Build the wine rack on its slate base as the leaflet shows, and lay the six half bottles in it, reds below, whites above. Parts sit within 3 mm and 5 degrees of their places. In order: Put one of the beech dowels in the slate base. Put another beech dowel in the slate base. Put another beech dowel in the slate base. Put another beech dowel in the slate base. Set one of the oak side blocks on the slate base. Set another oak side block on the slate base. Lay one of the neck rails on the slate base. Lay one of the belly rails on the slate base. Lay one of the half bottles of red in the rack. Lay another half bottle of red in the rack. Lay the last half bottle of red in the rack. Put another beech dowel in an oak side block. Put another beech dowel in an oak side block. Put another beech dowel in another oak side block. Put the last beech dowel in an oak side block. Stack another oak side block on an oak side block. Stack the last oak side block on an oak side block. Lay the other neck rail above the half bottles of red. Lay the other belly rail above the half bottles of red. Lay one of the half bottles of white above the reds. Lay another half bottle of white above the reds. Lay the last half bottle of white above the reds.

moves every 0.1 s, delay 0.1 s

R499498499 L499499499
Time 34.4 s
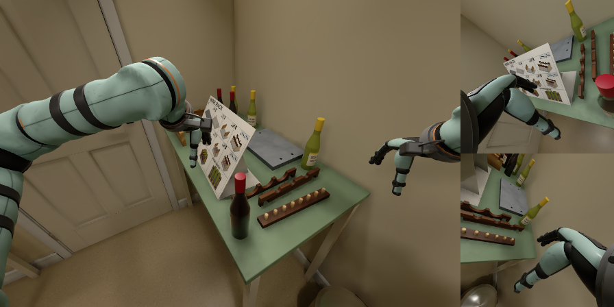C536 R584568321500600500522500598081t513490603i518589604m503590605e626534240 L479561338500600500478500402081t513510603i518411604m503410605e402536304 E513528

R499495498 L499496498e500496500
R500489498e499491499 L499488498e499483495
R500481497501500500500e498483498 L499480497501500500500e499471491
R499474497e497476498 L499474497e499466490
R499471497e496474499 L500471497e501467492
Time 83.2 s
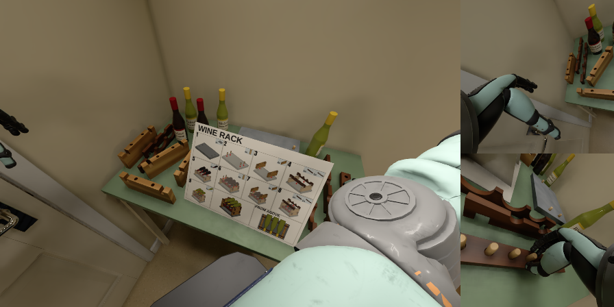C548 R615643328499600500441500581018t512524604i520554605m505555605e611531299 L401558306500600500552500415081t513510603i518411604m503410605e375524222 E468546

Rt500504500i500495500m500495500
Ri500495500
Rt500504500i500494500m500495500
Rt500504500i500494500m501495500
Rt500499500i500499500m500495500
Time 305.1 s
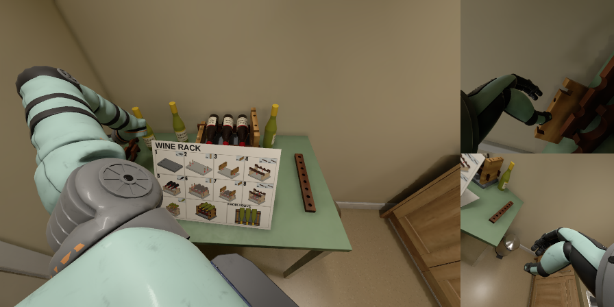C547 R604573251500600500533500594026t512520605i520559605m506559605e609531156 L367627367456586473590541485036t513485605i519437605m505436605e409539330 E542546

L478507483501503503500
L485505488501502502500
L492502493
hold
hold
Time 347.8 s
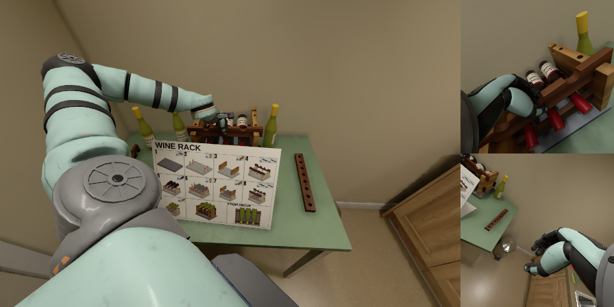C547 R604545251500600500533500594026t512520605i520559605m506559605e611527161 L492612386526597497497498400009t513470604i519448605m505448605e418537336 E542546

L499503499
L500503499
L500503499
L500503499
L499503499
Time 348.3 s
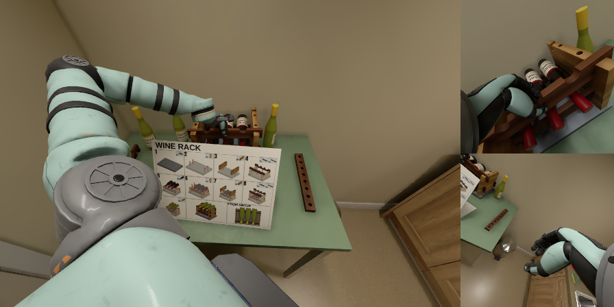C547 R604545251500600500533500594026t512520605i520559605m506559605e611527161 L492615386526597497497498400009t513470605i519448605m505448605e419538337 E542546

L499502499t501484494i499509497
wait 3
L499499499t500492498i500504499m500505498
L500500499t501500500i499500500m500501500
Lt500501500i500499500m500499500
L499498498t500501500i500498500m500498500
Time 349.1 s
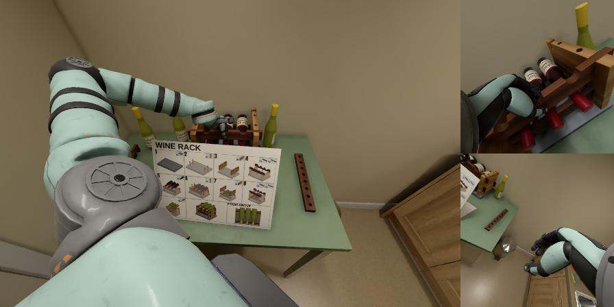C547 R604545251500600500533500594026t512520605i520559605m506559605e611527161 L492616386526597497497498400011t513471605i520448606m505448606e419539338 E542546

Lt500502500i500498500m500498500
L500496499t500502500i500497500m500497500
L499488499t500509500i500493500m500492500
L496478499i500495500m500494500
L491472501499497501500m500497500
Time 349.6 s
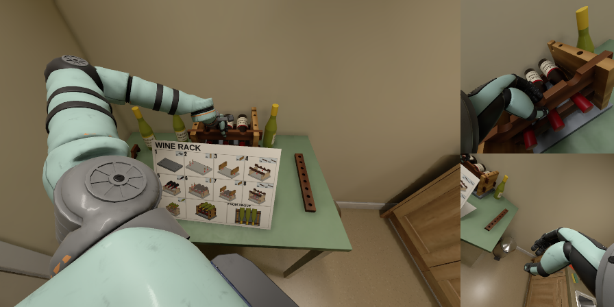C547 R604545251500600500533500594026t512520605i520559605m506559605e611527161 L491613386526597497497498400022t513476605i520442606m505442606e419538337 E542546

L484470502498494502500
L476481503497489504500
L470494505496485505500
L469499507495483505500
L469499507496482505500
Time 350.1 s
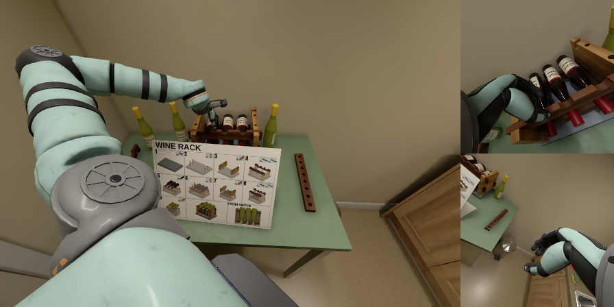C547 R604545251500600500533500594026t512520605i520559605m506559605e612527161 L480604389521598496516493402028t513481605i520441606m505440606e414532333 E542546

L469498506497482505500
L470498506497482505500
L470498505497482505500
L469498504498482505500
L467500504499482505500
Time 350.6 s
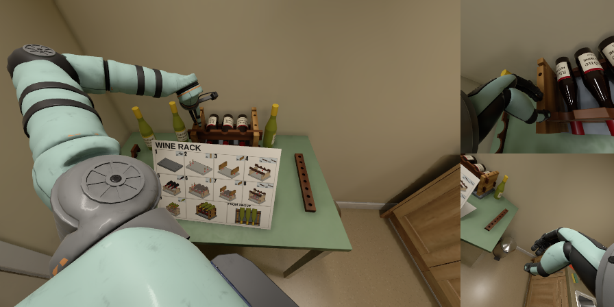C547 R604545251500600500533500594026t512520605i520559605m506559605e611527161 L463604392514599496549490414028t513481605i520441606m505440606e413531331 E542546

L464503503499482505500
L460506501499481504500
L457509500499482504500
L454513497500483503500
L451516495500483503500
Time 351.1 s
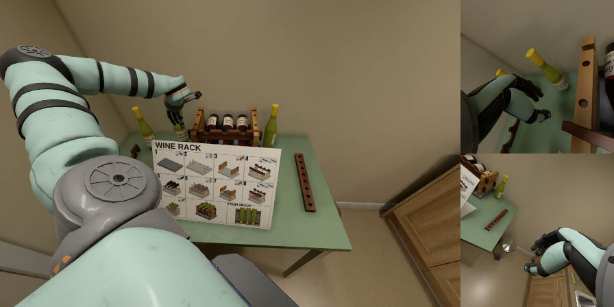C547 R604545251500600500533500594026t512520605i520559605m506559605e612527161 L441608394507600497576492436028t513481605i520441606m505440606e411531329 E542546

L451518492500484503500
L452520490500485503500
L453521488500486502500
L454521487500487502500
L455522485501488502500
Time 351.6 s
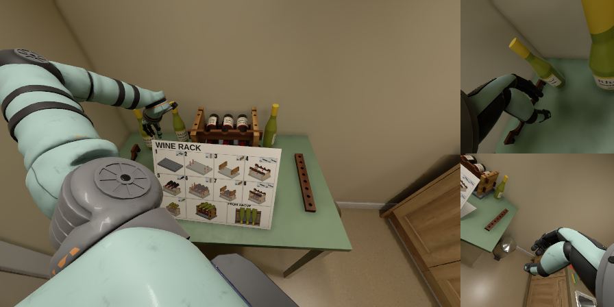C547 R604545251500600500533500594026t512520605i520559605m506559605e612527161 L415620389504600498592496461028t513481605i520441606m505440606e408531326 E542546

L456523482501489502500
L456522479500489502500
L458522478500489501500
L460521477500490501500
L463520476500491501500
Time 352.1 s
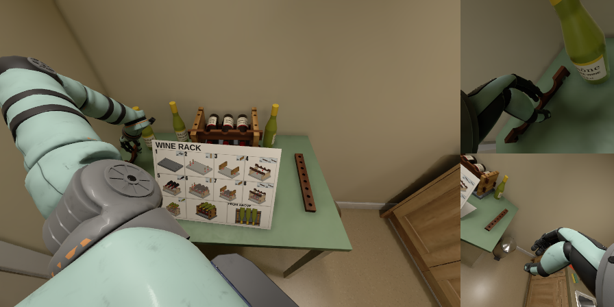C547 R604545251500600500533500594026t512520605i520559605m506559605e612527161 L390634379502600499598498481028t513481605i520441606m505440606e407534326 E542546

L469517477500492501500
L474514480500493501500
L480510485500495501500
L487506489500497501500
L494502494500498501500
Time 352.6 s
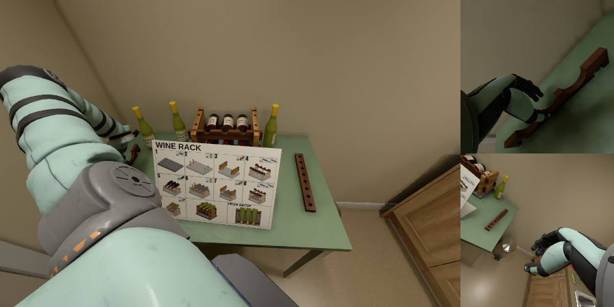C547 R604545251500600500533500594026t512520605i520559605m506559605e612527161 L376643369501600499600499494028t513481605i520441606m505440606e406537326 E542546

L498499497
hold
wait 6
L501498499
hold
hold
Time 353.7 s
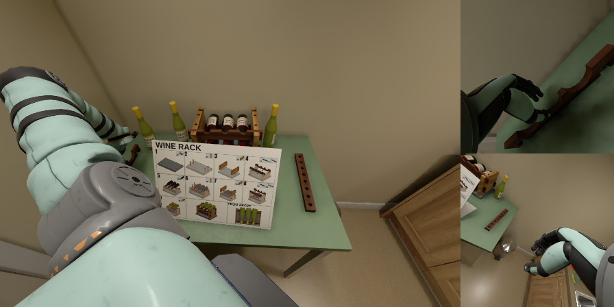C547 R604545251500600500533500594026t512520605i520559605m506559605e612527161 L375643368500600499600500495028t513481605i520441606m505440606e406538326 E542546

hold
L501509502501500500500
L501520504
L500523503501500500500
L500521501
L500516499
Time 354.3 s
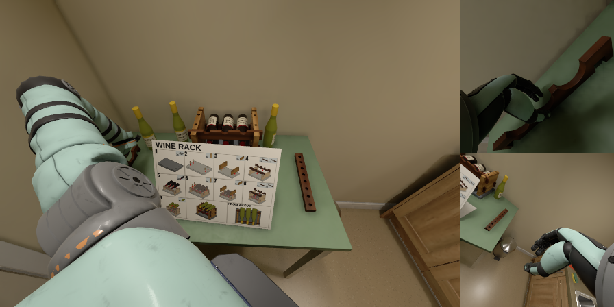C547 R604545251500600500533500594026t512520605i520559605m506559605e612527161 L375651370500600500600500495028t513481605i520441606m505440606e408544329 E542546

L501510499
L500504499
L500500499
hold
hold
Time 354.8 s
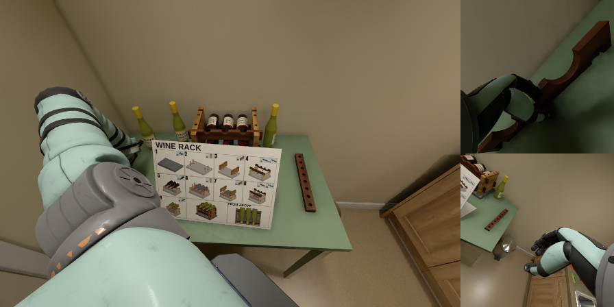C547 R604545251500600500533500594026t512520605i520559605m506559605e612527161 L375656370500600500600500495028t513481605i520441606m505440606e409550331 E542546

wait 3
Lt500492500i500506500m500506500
hold
Li500507500m500506500
Lt500493499i500507499m500506499
Lt500494499i500507499m500506499
